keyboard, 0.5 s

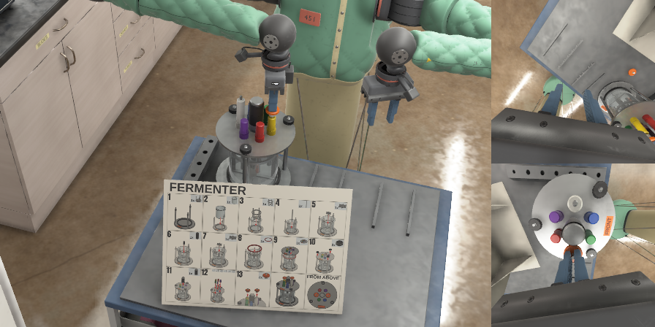R 93 1019 1312, 0 100 0, 3 0 100, 7. L 357 1015 1260, 0 100 0, -98 0 -22, 40. Base. Camera 1304, 2 68 73, 100 -2 0

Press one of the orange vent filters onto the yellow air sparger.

R> f5 x7
